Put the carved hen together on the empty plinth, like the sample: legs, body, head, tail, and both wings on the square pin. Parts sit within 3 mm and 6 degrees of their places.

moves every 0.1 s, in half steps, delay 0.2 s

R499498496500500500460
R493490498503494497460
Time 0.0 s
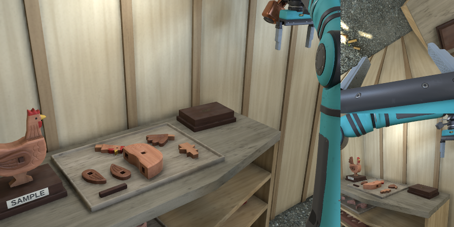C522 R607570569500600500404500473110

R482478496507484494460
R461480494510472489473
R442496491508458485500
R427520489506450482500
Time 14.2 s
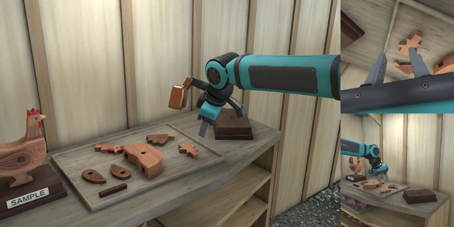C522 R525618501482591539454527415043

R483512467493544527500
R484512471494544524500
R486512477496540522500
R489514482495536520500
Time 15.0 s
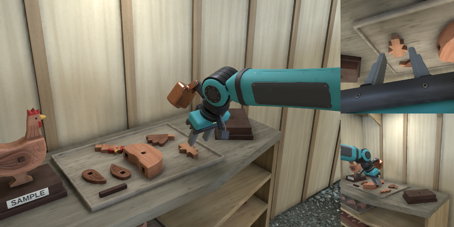C522 R519623492477587544414503449043

hold
hold
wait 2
R499500498
hold
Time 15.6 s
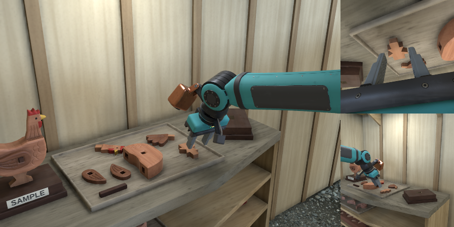C522 R519625492477587544411500454043

hold
R499498498
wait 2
R499508504
R498520509
R498534515
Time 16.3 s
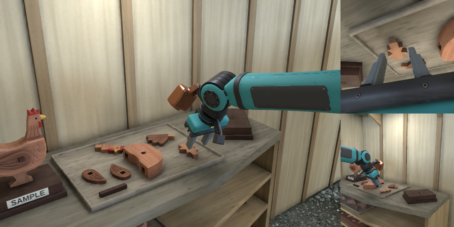C522 R518625492477587544411500454043

R497542519
R497542519502498499500
R496540518
R497528513
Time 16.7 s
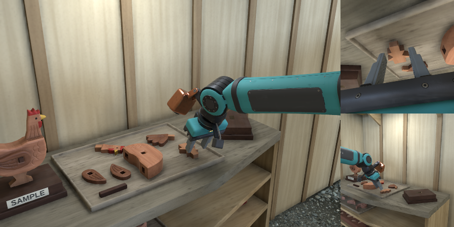C522 R518630494477587544411500453043

R498520509
R499512504
R501508502
hold
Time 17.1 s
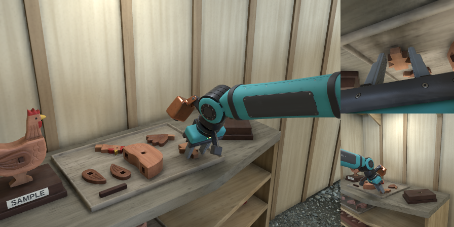C522 R517636497477587544412501453043

hold
hold
R501498498500500500460
R501498498500500500460
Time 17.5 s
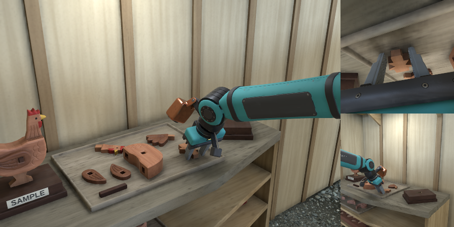C522 R517637498477587544412501453043

R499498498500500500468
hold
R499496498
hold
R501492498
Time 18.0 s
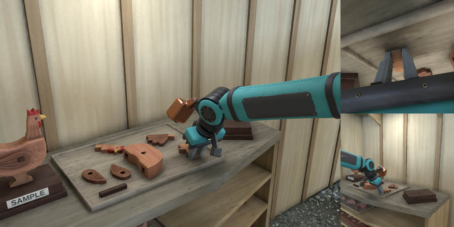C522 R517637498477587544412501453019

R501486498
R501474498
R501464498
R502466499
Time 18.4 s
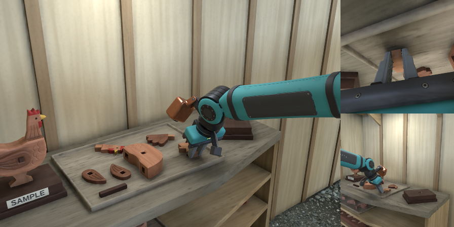C522 R517636497477587544412501453019

R500476500
hold
hold
hold
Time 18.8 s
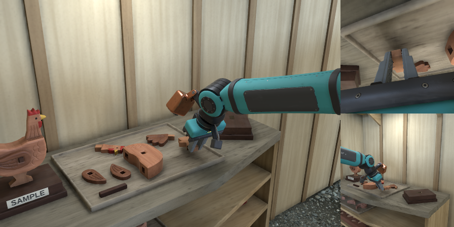C522 R517631498477587544412501453019

R503482505493508506500
R507466512486516510500
R514454527475526515500
R518454537470534518500
R523458546464540522500
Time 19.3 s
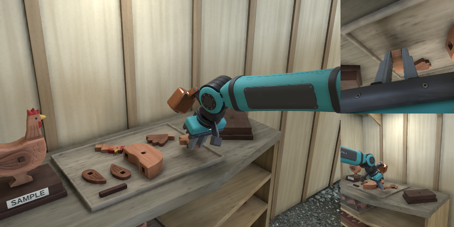C522 R518629499476587542410497456019

R526460549463542522500
R528462550461542523500
R531464552461544523500
R534466551461544523500
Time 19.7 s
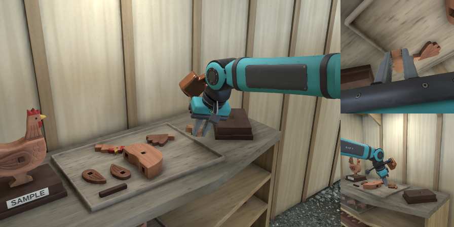C522 R521622506473591530405478479019

R534466551461544523500
R536468550461542523500
R536468550461542525500
R538470550461542525500
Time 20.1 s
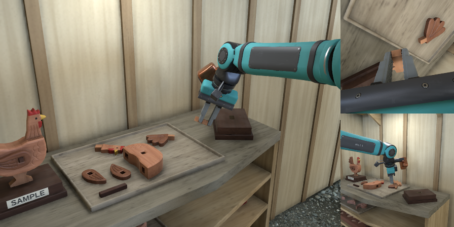C522 R527616515465592516408463512019

R538470550459544525500
R540474549459542525500
R538472550459542525500
R540474549459542525500
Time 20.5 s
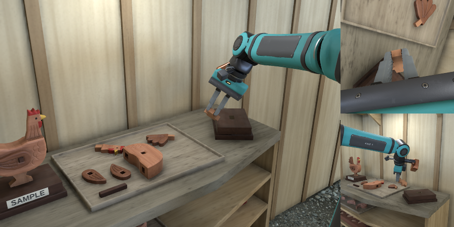C522 R533611524453588504421457544019

R540474549459542525500
R540478549460542527500
R541480551460542527500
R539482552460542527500
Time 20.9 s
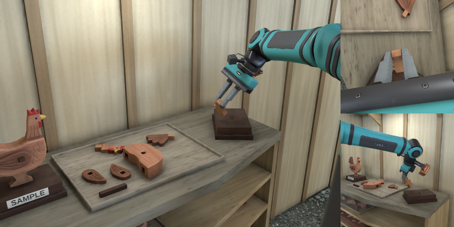C522 R540607532440580497443460572019

R539486552460540527500
R536490550460540527500
R534494549462540527500
R528502544465536524500
